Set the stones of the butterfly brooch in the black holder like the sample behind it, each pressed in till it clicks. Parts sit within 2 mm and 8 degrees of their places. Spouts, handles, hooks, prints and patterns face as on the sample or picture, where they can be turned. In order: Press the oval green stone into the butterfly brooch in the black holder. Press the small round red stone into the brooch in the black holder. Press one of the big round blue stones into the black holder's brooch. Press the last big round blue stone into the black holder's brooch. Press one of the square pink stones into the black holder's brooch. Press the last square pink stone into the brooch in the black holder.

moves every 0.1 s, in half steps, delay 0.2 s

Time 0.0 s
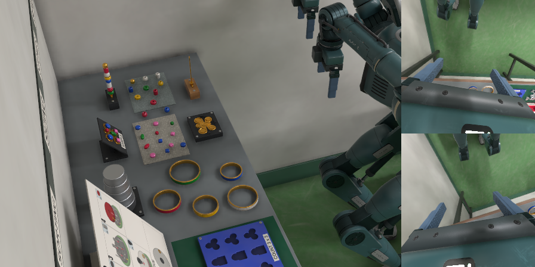C543 R571750639500600501509501400110e602710706 L577753570500600499508500400110e616713508

hold
B503501501
B511505504
B521510508
B532516512
B541520515
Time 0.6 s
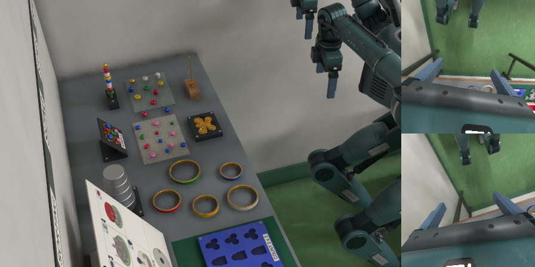C543 R569750638500600501509501400110e600710705 L575752568499600499509499400110e615713507

B549524517
B555527519
B558529521
B560530523
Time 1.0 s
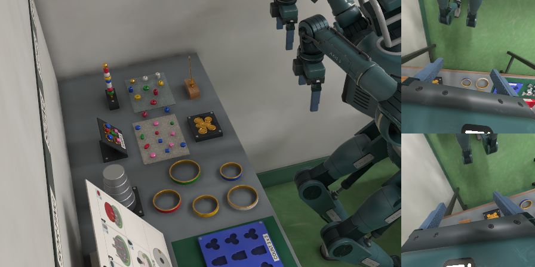C543 R550750623500600501514501401110e581710694 L560753554499600499513499401110e603713496

B560530523
B558529521
B554526519
B549524518
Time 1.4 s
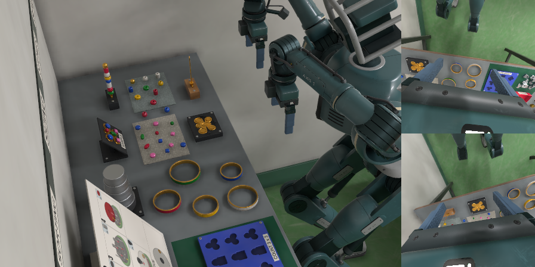C543 R526750601500600501520501402110e552710674 L539753533500600499520500402110e587713478

B541520515
B532516512
B522510508
B512505504
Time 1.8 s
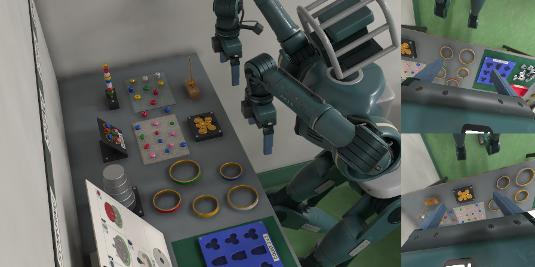C543 R506750582500600501525501403110e525710653 L524753514500600500525500403110e572713460

hold
hold
hold
hold
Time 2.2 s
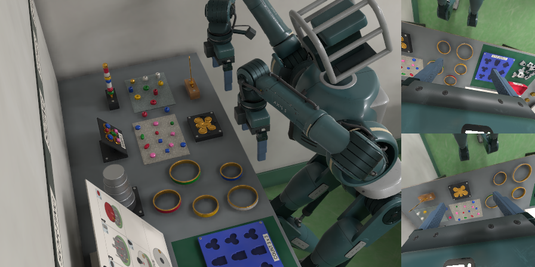C543 R504750579500600501526501403110e522710651 L522753512500600499526500403110e571713458

hold
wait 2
E490506
E466519
E437536
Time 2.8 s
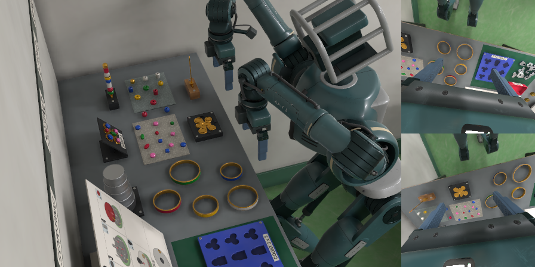C543 R504750579500600501526501403110e522710651 L522753512500600499526499403110e571713458

E419546
E423544
E447530
hold
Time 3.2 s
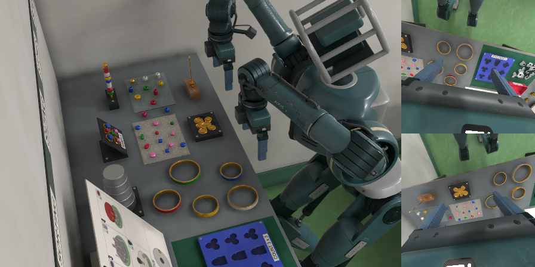C543 R504750579500600501526501403110e522710651 L522753512500600499526499403110e571713458

hold
hold
hold
hold
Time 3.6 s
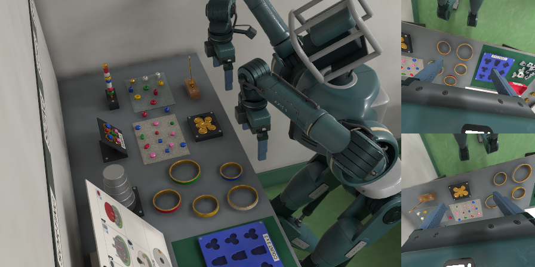C543 R504750579500600501526501403110e522710651 L522753512500600499526499403110e571713458

hold
R480510500500510500460
R458520502500520500460
R440528504500530500460
R430532503500538500460e483508490
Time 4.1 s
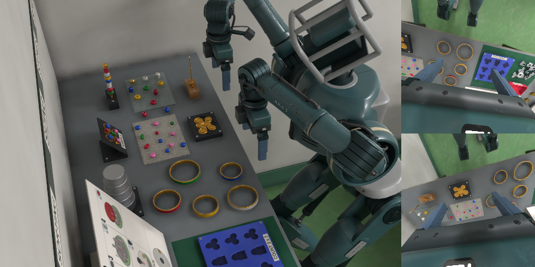C543 R501751579500600501522501402101e522710651 L522753512500600499526500403110e571713458

R422540502500544500460e482506484
R414544503500548500460e476510480
R408548504500552502460e472512479
R406550506500554502463e469514475
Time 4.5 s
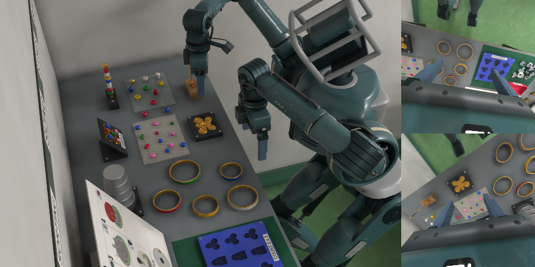C543 R486759580500600501493501400064e518712648 L522753512500600499526500403110e571713458

R408554506500558502500
R410556506500560500500e457534474
R414554503500560500500e455540475
R420554502500560502500e457544476
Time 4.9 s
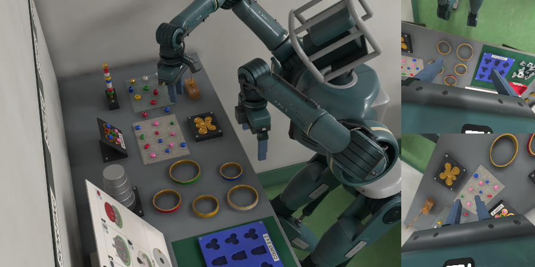C543 R467770581500600501454501411027e511715643 L522753512500600499526499403110e571713458

R428554504500560502500e463538476
R436552503500556502500e468538479
R446548504500552502500e470538483
R456546501500550502500
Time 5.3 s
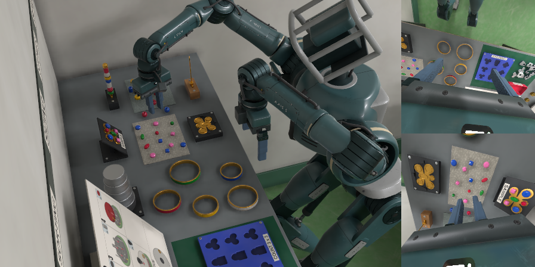C543 R448782582500600501418501443022e500726636 L522753512500600499526499403110e571713458

R466540502498546502500
R474536501498540500500
R484528502500532500500e486526497
R490524501500524500500
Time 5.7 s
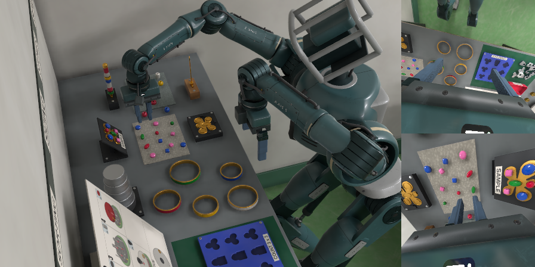C543 R441791582500600500403500474022e496732633 L522753512500600499526499403110e571713458

R494512501500514502500
R498504500
hold
hold
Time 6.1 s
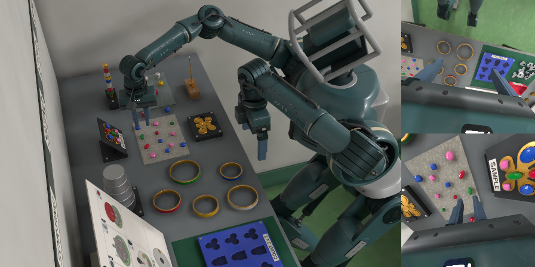C543 R439794582500600501401500486022e495735633 L522753512500600499526499403110e571713458

R496516496500506500500
R493534495500512500500
R493544495
R494542497
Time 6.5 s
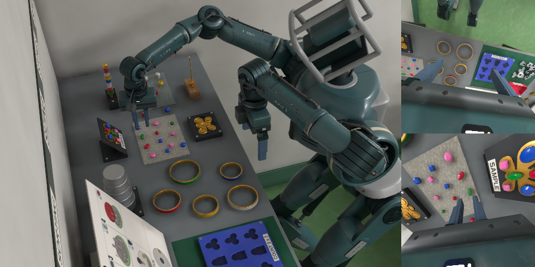C543 R439797582500600501401500489022e494735633 L522753512500600499526500403110e571713458

R498534498
R498524498
R500516500
R500510500
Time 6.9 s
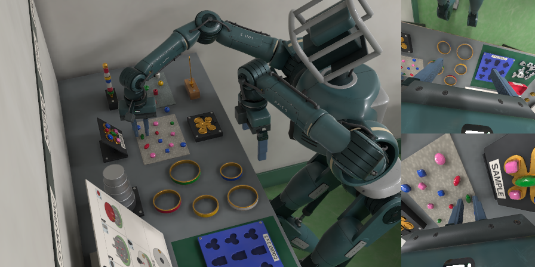C543 R438805581500600501400500491022e492739632 L522753512500600499526499403110e571713458

hold
hold
R500500500500502500478
hold
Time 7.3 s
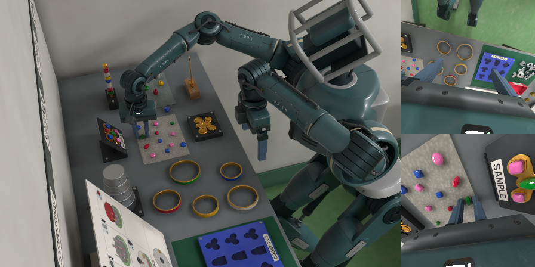C543 R438806581500600501400500491022e492740632 L522753512500600499526499403110e571713458

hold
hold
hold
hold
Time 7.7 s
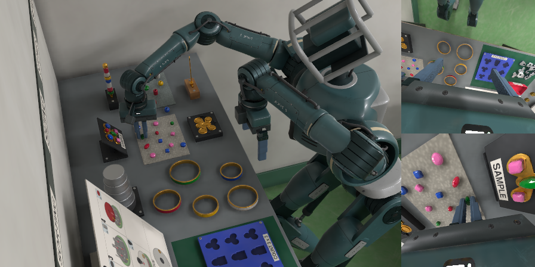C543 R438806581500600501400500492010e492740632 L522753512500600499526499403110e571713458

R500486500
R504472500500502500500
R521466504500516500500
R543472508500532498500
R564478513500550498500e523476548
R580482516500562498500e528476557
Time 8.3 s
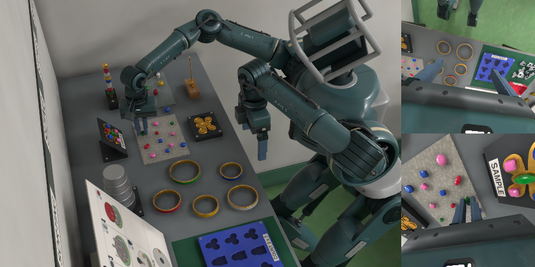C543 R440802581500600501400500496011e493737633 L522753512500600499526500403110e571713458

R592486516500572500500
R600490518500578500500e536478558
R602496517500582498500e536488558
R600500518500580498500e534492553
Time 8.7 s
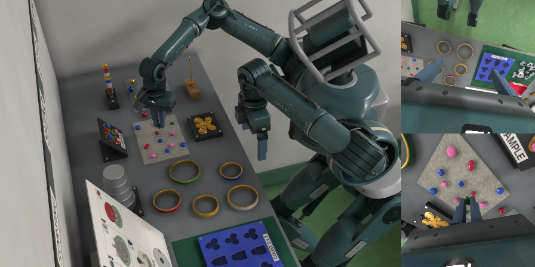C543 R455798584500600501407499538010e500732644 L522753512500600499526500403110e571713458

R596504518500576498500e527504549
R588506517500570498500
R572512513500558498500
R555516508502544498500
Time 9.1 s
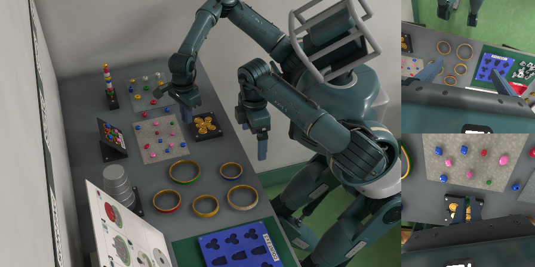C543 R477798588500600500443500582010e507730656 L522753512500600499526500403110e571713458

R531512505502526498500
hold
hold
hold
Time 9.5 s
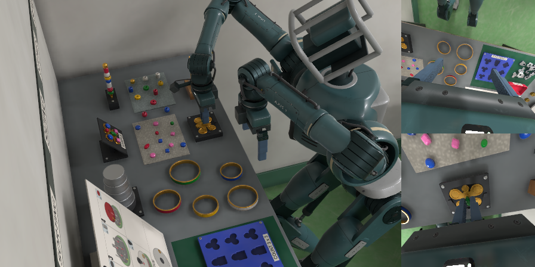C543 R489800590501600501472499596010e510730661 L522753512500600499526500403110e571713458

R500504498
R502510496
R502512496
R500510498
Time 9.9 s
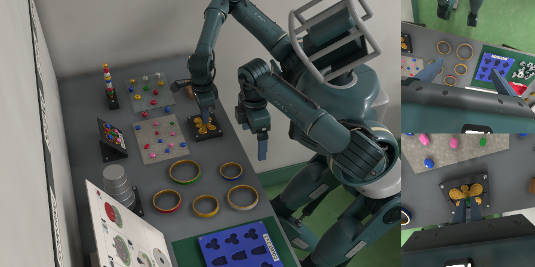C543 R489800590501600501473499596010e510730661 L522753512500600499526499403110e571713458

R500512500
R500514500e494514505
R500518500e490520505
R500522502e490522505
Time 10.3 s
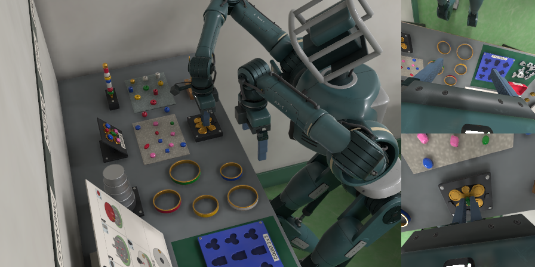C543 R489803590501600501473499596010e509731660 L522753512500600499526500403110e571713458

R500522502
hold
hold
R500512500
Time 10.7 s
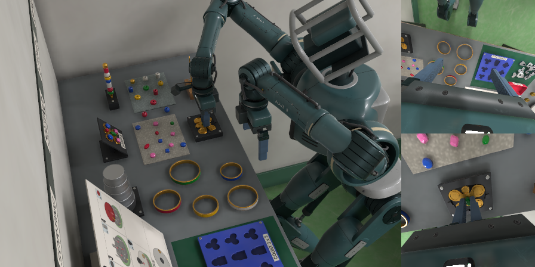C543 R489803590500600501473499596010e508733661 L522753512499600499526500403110e571713458

R500502500500500498510
R500500500500500500506
hold
R500498500
R500496500
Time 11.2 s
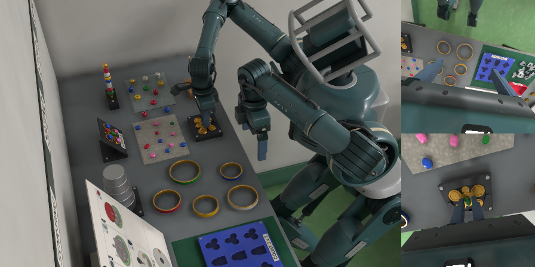C543 R489803590501600501473499596018e508733661 L522753512500600499526499403110e571713458

R500486500
R496474500500500500505
R478476498
R457484494
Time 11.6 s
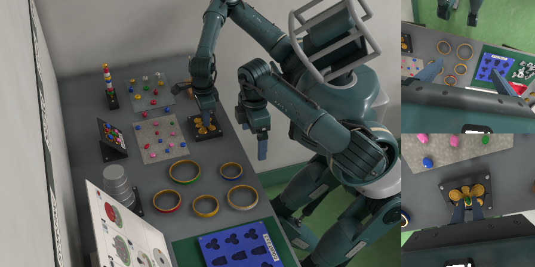C543 R489802590500600501473499596016e509733661 L522753512500600499526499403110e571713458

R437494491
R421498490
R411504491e472504463
R404506490e471506457
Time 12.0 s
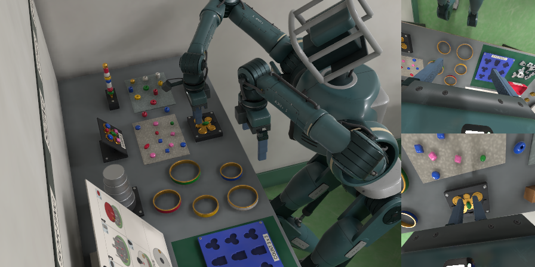C543 R481798589500600501473499596021e507732658 L522753512500600499526499403110e571713458

R406512488e469512455
R412516489e469518455
R429520491e474516461
R445522494
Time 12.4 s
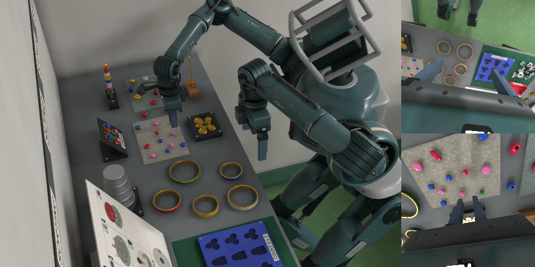C543 R459800586501600501473499596021e499735647 L522753512500600499526499403110e571713458

R469516495
R488506499
hold
hold
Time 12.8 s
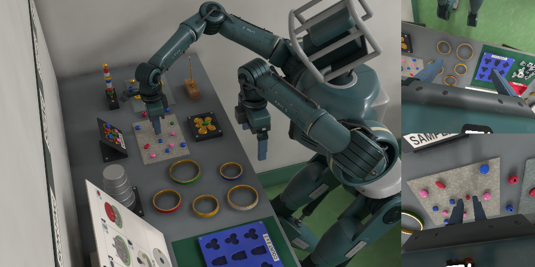C543 R449803585501600501473499596021e496737643 L522753512500600499526499403110e571713458

R502508498
R502516498
R500516498
R500512500
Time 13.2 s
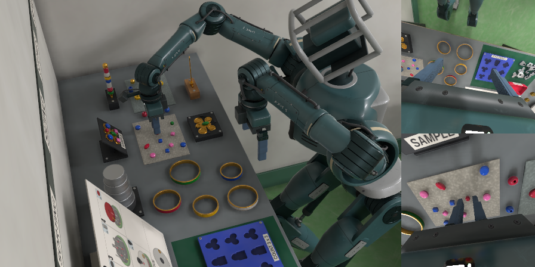C543 R449804585500600501473499596021e496738643 L522753512500600499526499403110e571713458

hold
hold
hold
R500500500500500500478
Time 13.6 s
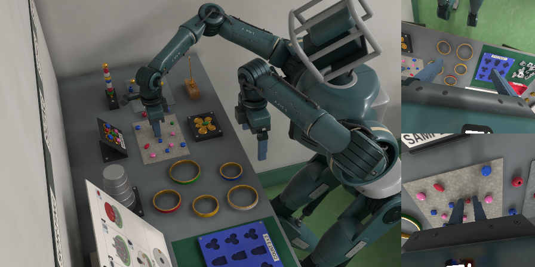C543 R449806585500600501473499596021e496739643 L522753512500600499526500403110e571713458

hold
hold
hold
hold
hold
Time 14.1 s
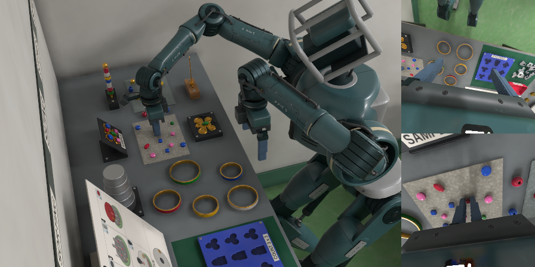C543 R449806585500600501473499596010e496739643 L522753512500600499526499403110e571713458

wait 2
R500484500
R504470500
R524464501
R549468505
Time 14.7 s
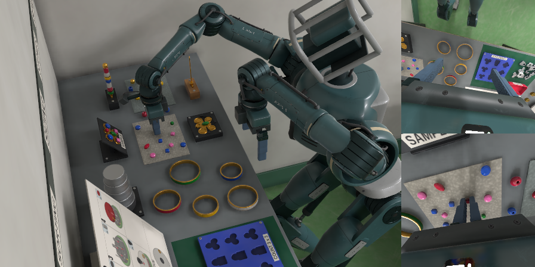C543 R450803585500600501473499596009e496737643 L522753512500600499526499403110e571713458

R573474508
R589482509
R598492510498500500500e535482547
R598502510
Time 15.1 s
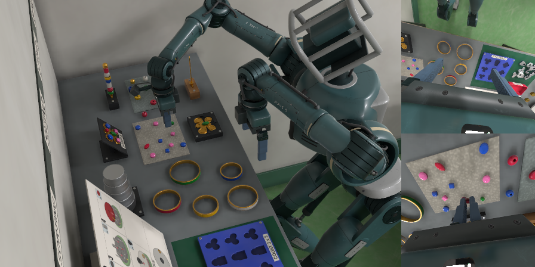C543 R461798586500600501473499596009e500734648 L522753512500600499526500403110e571713458

R583512507
R563518505
R534514502
R512506503
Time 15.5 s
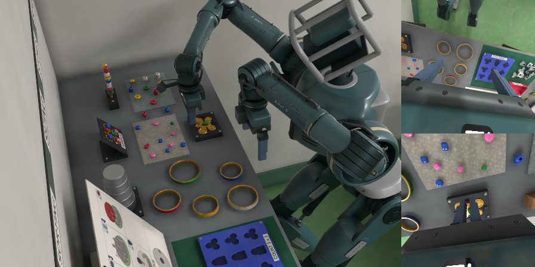C543 R481799588499600500473500596009e507732658 L522753512500600499526500403110e571713458

hold
hold
R500506498
R500510498
R500512498
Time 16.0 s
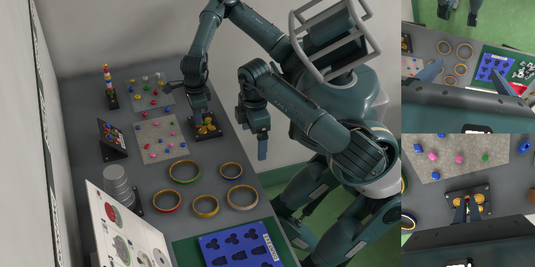C543 R483800588500600500473500596009e507733659 L522753512500600499526500403110e571713458

R500510500
R500512500
R500514500
R500518500
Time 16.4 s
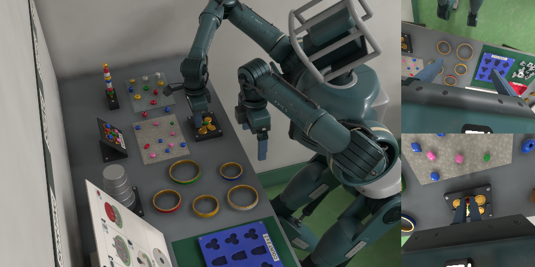C543 R483802588500600500473500596009e506733659 L522753512500600499526499403110e571713458

R500524500
R500524500
R500524500
hold
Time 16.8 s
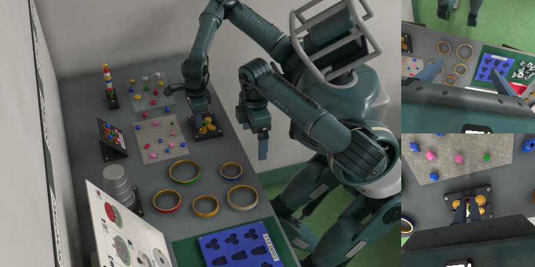C543 R483803588499600500473500596009e506733659 L522753512499600499526499403110e571713458

hold
R500512500
R500504500500500498510
R500500500500500498506
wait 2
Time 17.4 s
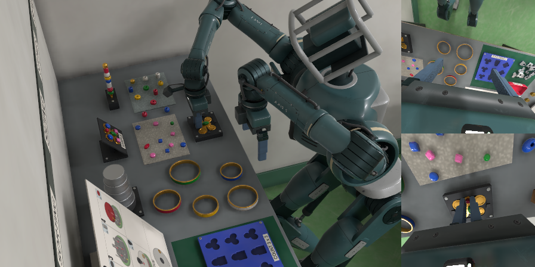C543 R483803588500600500473500596015e506734659 L522753512500600499526500403110e571713458

R500498500
R498486500
R498474498500496500511
R490476485500478500500e499488486
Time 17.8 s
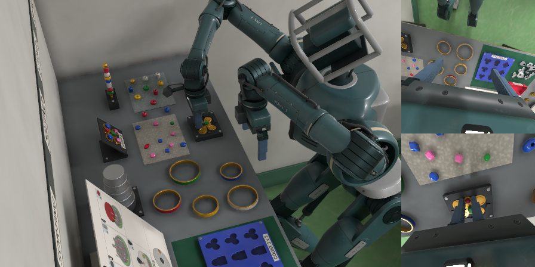C543 R483802588500600500473500596015e506733659 L522753512500600499526499403110e571713458

R483484472500456500500e487492471
R473494459500434500500e476500460
R469500451500418500500e467508451
R464508447500412500500e464514447
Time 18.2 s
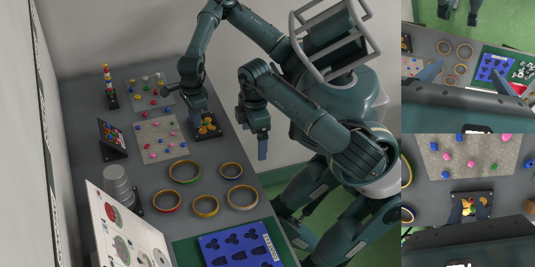C543 R480798584500600500452500588026e506732656 L522753512500600499526499403110e571713458

R466514447500414500500e466518447
R471522457500426500500e473518455
R478526466500442500500
R486518481498466500500
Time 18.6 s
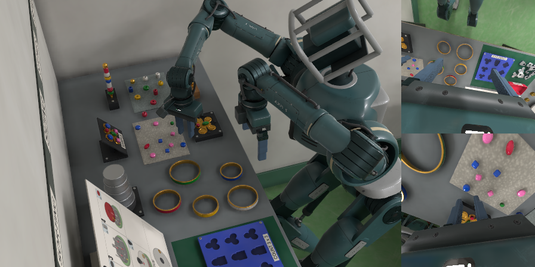C543 R473801572501600501408501539026e497735643 L522753512500600499526499403110e571713458

hold
R500500500
hold
hold
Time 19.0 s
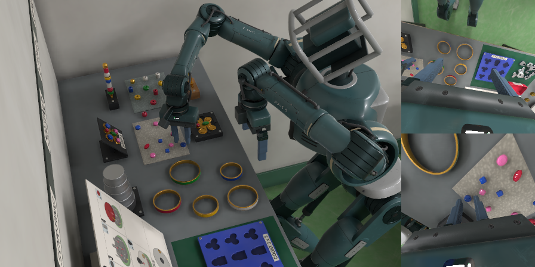C543 R471803570501600500403501524026e495737640 L522753512500600499526499403110e571713458

hold
R500508500
R500516500
R500518500
R500512500
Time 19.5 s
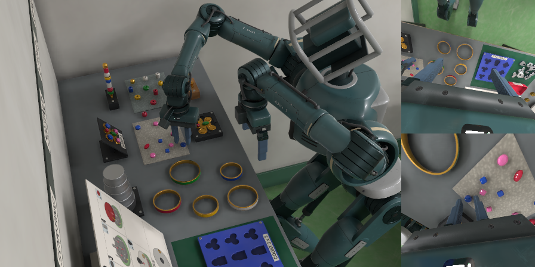C543 R471805570501600500403501525026e495738640 L522753512500600499526499403110e571713458

hold
hold
R500500500500500500474
hold
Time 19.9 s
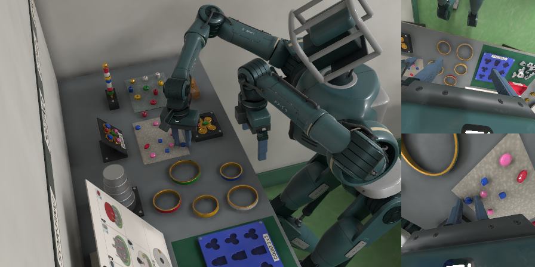C543 R471806570501600500403501525026e495739640 L522753512500600499526499403110e571713458

hold
hold
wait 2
R500486500
R502470504500496500500
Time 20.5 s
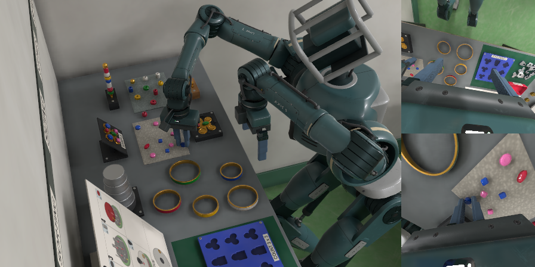C543 R471806570501600500403501525016e495739640 L522753512500600499526499403110e571713458

R516460514500482500500
R533462529500468500500
R551472541500452500500
R557488548502444500500
